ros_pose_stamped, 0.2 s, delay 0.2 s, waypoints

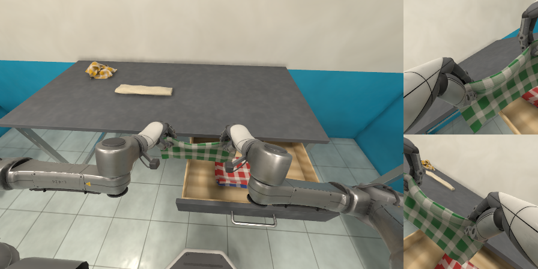R 504 -60 926, 34 24 -91, 90 18 39, 0, tips 17 43 133, 23 60 136, 6 59 135, -11 54 132. L 505 137 924, 34 -25 -91, -90 19 -39, 0, tips 18 -45 132, 24 -61 135, 6 -63 134, -12 -58 131. Base. Head 3 48. Camera 132 4 1387, 67 4 -74, 5 -100 0
right_pose: {position: {x: 0.5040, y: -0.0597, z: 0.9264}, orientation: {x: 0.605, y: 0.767, z: 0.204, w: 0.063}}
right_gripper: {position: 0.0000}
right_thumb: {thumb_x: 0.0174, thumb_y: 0.0433, thumb_z: 0.1335}
right_index: {index_x: 0.0234, index_y: 0.0597, index_z: 0.1357}
right_middle: {middle_x: 0.0059, middle_y: 0.0592, middle_z: 0.1350}
right_ring: {ring_x: -0.0113, ring_y: 0.0538, ring_z: 0.1317}
left_pose: {position: {x: 0.5048, y: 0.1371, z: 0.9243}, orientation: {x: -0.601, y: 0.770, z: -0.207, w: 0.059}}
left_gripper: {position: 0.0002}
left_thumb: {thumb_x: 0.0179, thumb_y: -0.0452, thumb_z: 0.1319}
left_index: {index_x: 0.0242, index_y: -0.0607, index_z: 0.1348}
left_middle: {middle_x: 0.0063, middle_y: -0.0626, middle_z: 0.1342}
left_ring: {ring_x: -0.0115, ring_y: -0.0579, ring_z: 0.1312}
base: {forward: 0.0000, left: 0.0000, turn_left: 0.000}
head: {pan: 0.054, tilt: 0.836}

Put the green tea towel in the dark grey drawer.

right_pose: {position: {x: 0.5049, y: -0.0599, z: 0.9258}, orientation: {x: 0.603, y: 0.768, z: 0.207, w: 0.067}}
right_thumb: {thumb_x: 0.0194, thumb_y: 0.0664, thumb_z: 0.1234}
right_index: {index_x: 0.0219, index_y: 0.0455, index_z: 0.1300}
right_middle: {middle_x: 0.0061, middle_y: 0.0523, middle_z: 0.1319}
right_ring: {ring_x: -0.0113, ring_y: 0.0545, ring_z: 0.1317}
left_pose: {position: {x: 0.5056, y: 0.1370, z: 0.9238}, orientation: {x: -0.596, y: 0.772, z: -0.210, w: 0.059}}
left_gripper: {position: 0.0000}
left_thumb: {thumb_x: 0.0189, thumb_y: -0.0631, thumb_z: 0.1238}
left_index: {index_x: 0.0224, index_y: -0.0478, index_z: 0.1296}
left_middle: {middle_x: 0.0058, middle_y: -0.0578, middle_z: 0.1321}
left_ring: {ring_x: -0.0115, ring_y: -0.0578, ring_z: 0.1311}
base: {forward: -0.0005, left: -0.1114, turn_left: 0.003}
head: {pan: 0.056, tilt: 0.824}
